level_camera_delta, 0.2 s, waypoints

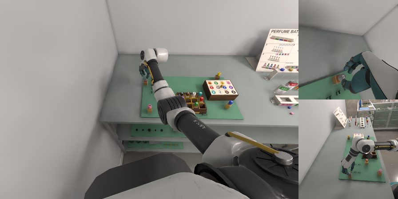R -27 571 626, 0 100 0, -67 0 74, 22, tips 15 29 125, 24 66 126, 7 66 126, -10 40 66, -21 39 59. Base. Camera 673, 0 80 60, 100 0 0

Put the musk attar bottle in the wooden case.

R501502500500500500499t500500500m500500500r500500500l501500500 B500500500
